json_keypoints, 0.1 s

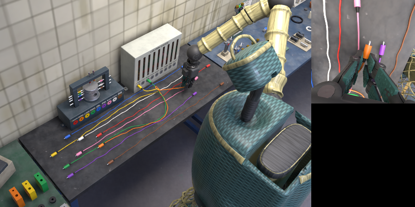R 562 -331 881, 0 6 -100, -99 16 1, 12. Base. Camera -266 881 2312, 44 -51 -74, -70 -71 7
{"arm": {"points": [561.9, -338.6, 1000.5, 578.3, -333.7, 880.6, 546.5, -328.5, 880.8]}, "base": [0.0, 0.0, 0.000]}

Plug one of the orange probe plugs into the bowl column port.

{"arm": {"points": [548.0, -371.4, 1001.2, 557.5, -365.6, 881.3, 537.1, -363.7, 881.5]}}
